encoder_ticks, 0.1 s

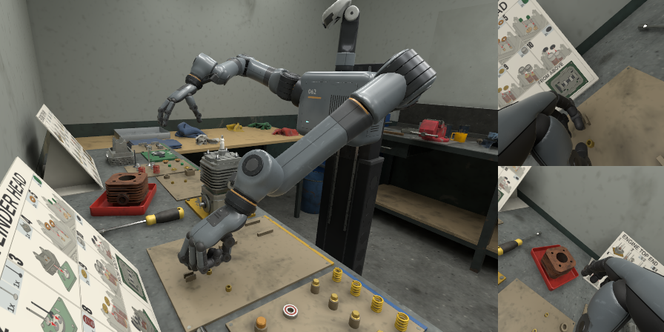R joints 91 109 -89 133 74 -57 57, 526 -330 232, -2 0 -100, 99 -10 -3, 96, tips 17 -21 118, 30 113 120, 6 114 121, -19 114 117. L joints 92 46 -123 78 65 -22 72, 734 182 19, 0 0 -100, -99 14 0, 8, tips 17 -29 107, 25 -64 109, 6 -44 75, -13 -40 67. Torso joints 669. Base. Camera 977 584 379, -62 -73 -29, -77 64 4
3080,3290,1030,3562,2891,1399,2700,96,17,-21,118,30,113,120,6,114,121,-19,114,117,3099,2576,647,2938,2791,1799,2862,8,17,-29,107,25,-64,109,6,-44,75,-13,-40,67,669,0,0,2048

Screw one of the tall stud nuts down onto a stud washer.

3080,3290,1030,3562,2891,1399,2700,96,17,-20,118,30,113,120,6,115,121,-18,114,117,3098,2578,648,2941,2784,1798,2866,8,17,-29,107,25,-64,109,6,-44,75,-13,-40,67,669,0,0,2048
